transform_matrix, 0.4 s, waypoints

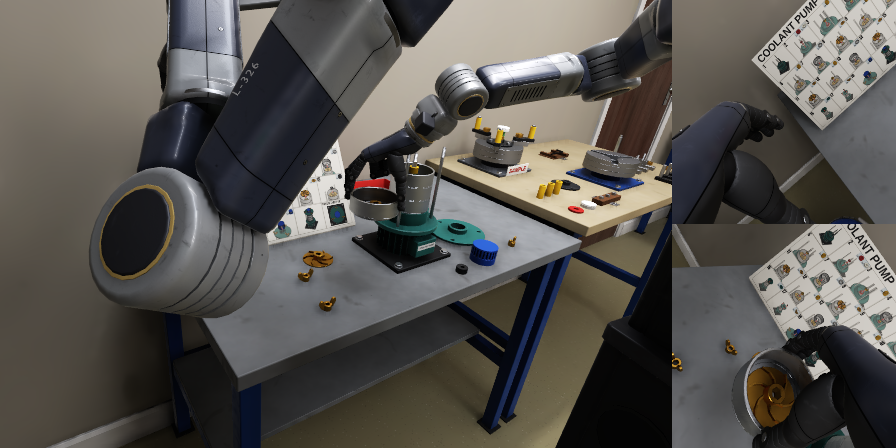R 415 25 192, 0 0 -100, 76 65 0, 87, tips 14 -2 125, 24 99 125, 6 100 126, -10 43 56, -22 42 51. L 383 330 336, 0 0 -100, -100 0 0, 96, tips 15 12 123, 21 -106 124, 4 -106 125, -13 -107 122, -28 -104 102. Base. Camera -222 424 491, 80 -40 -43, -41 -91 8
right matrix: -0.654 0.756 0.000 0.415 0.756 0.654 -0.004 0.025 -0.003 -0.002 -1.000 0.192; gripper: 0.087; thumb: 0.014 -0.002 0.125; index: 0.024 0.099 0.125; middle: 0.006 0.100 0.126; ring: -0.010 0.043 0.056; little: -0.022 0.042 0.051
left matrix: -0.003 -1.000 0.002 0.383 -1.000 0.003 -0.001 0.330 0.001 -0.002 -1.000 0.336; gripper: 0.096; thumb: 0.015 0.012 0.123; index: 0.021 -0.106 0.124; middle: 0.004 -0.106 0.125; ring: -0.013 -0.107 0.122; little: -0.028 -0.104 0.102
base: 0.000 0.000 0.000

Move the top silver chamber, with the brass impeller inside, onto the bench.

right matrix: -0.647 0.762 0.001 0.413 0.762 0.647 0.008 0.027 0.005 0.006 -1.000 0.092; gripper: 0.072; thumb: 0.018 0.057 0.116; index: 0.021 0.063 0.125; middle: 0.005 0.068 0.122; ring: -0.011 0.044 0.055
left matrix: -0.003 -1.000 0.004 0.383 -1.000 0.003 -0.001 0.330 0.001 -0.004 -1.000 0.336
